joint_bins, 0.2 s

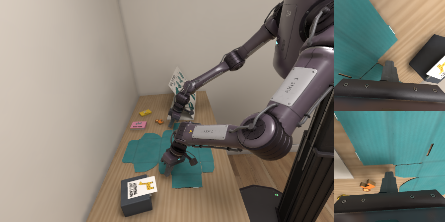R joints 42 16 -59 46 -29 -31 64, 641 -127 849, 44 11 -89, -24 97 0, 0. L joints 35 34 -65 71 -32 -52 55, 550 243 849, 38 22 -90, 46 80 39, 0. Torso joints 920. Base. Camera 323 746 1494, 30 -81 -50, -95 -29 -11

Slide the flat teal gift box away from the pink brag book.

125 126 126 124 134 131 125 1 126 127 124 125 136 130 126 0 128 128 128 128
